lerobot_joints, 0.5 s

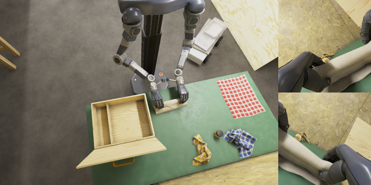R joints 71 22 -117 81 -78 -35 113, 539 -91 892, 67 13 -73, 73 0 68, 17, tips 15 32 124, 21 62 125, 4 65 125, -12 71 121, -28 61 110. L joints 81 12 -116 80 -90 -27 112, 541 71 893, 68 -14 -72, -73 1 -69, 14, tips 15 -32 124, 21 -62 125, 4 -61 125, -13 -56 122, -28 -58 109. Torso joints 695. Base. Camera 859 -351 2060, -38 9 -92, 24 97 0
{"right_j1.pos": 70.9, "right_j2.pos": 22.1, "right_j3.pos": -117.1, "right_j4.pos": 81.2, "right_j5.pos": -78.3, "right_j6.pos": -35.1, "right_j7.pos": 113.3, "right_grip.pos": 17, "right_thumb_x.pos": 14.9, "right_thumb_y.pos": 32.0, "right_thumb_z.pos": 124.3, "right_index_x.pos": 21.3, "right_index_y.pos": 62.3, "right_index_z.pos": 125.1, "right_middle_x.pos": 4.1, "right_middle_y.pos": 64.8, "right_middle_z.pos": 124.8, "right_ring_x.pos": -12.4, "right_ring_y.pos": 71.3, "right_ring_z.pos": 121.2, "right_little_x.pos": -27.6, "right_little_y.pos": 61.3, "right_little_z.pos": 109.7, "left_j1.pos": 80.6, "left_j2.pos": 11.5, "left_j3.pos": -116.4, "left_j4.pos": 79.6, "left_j5.pos": -89.6, "left_j6.pos": -26.9, "left_j7.pos": 111.8, "left_grip.pos": 15, "left_thumb_x.pos": 15.3, "left_thumb_y.pos": -32.1, "left_thumb_z.pos": 124.1, "left_index_x.pos": 21.2, "left_index_y.pos": -61.9, "left_index_z.pos": 125.2, "left_middle_x.pos": 3.8, "left_middle_y.pos": -61.0, "left_middle_z.pos": 125.3, "left_ring_x.pos": -12.5, "left_ring_y.pos": -56.3, "left_ring_z.pos": 121.9, "left_little_x.pos": -27.5, "left_little_y.pos": -57.9, "left_little_z.pos": 109.3, "t1.pos": 694.9, "forward.pos": 0.0, "left.pos": 0.0, "turn_left.pos": 0.0}

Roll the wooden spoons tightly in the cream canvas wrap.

{"right_j1.pos": 71.3, "right_j2.pos": 22.4, "right_j3.pos": -118.6, "right_j4.pos": 80.8, "right_j5.pos": -79.8, "right_j6.pos": -36.1, "right_j7.pos": 115.1, "right_grip.pos": 16, "right_thumb_x.pos": 15.4, "right_thumb_y.pos": 33.4, "right_thumb_z.pos": 124.0, "right_index_x.pos": 21.3, "right_index_y.pos": 61.8, "right_index_z.pos": 125.0, "right_middle_x.pos": 4.1, "right_middle_y.pos": 64.9, "right_middle_z.pos": 124.8, "right_ring_x.pos": -12.4, "right_ring_y.pos": 71.4, "right_ring_z.pos": 121.2, "right_little_x.pos": -27.6, "right_little_y.pos": 61.2, "right_little_z.pos": 109.7, "left_j1.pos": 80.7, "left_j2.pos": 12.4, "left_j3.pos": -117.9, "left_j4.pos": 79.5, "left_j5.pos": -89.6, "left_j6.pos": -28.1, "left_j7.pos": 112.9, "left_grip.pos": 13, "left_thumb_x.pos": 15.2, "left_thumb_y.pos": -33.6, "left_thumb_z.pos": 123.8, "left_index_x.pos": 21.3, "left_index_y.pos": -60.8, "left_index_z.pos": 124.4, "left_middle_x.pos": 3.7, "left_middle_y.pos": -60.9, "left_middle_z.pos": 125.3, "left_ring_x.pos": -12.5, "left_ring_y.pos": -56.2, "left_ring_z.pos": 121.9, "left_little_x.pos": -27.1, "left_little_y.pos": -58.5, "left_little_z.pos": 109.3, "t1.pos": 694.9, "forward.pos": -0.2, "left.pos": 0.0, "turn_left.pos": 0.0}
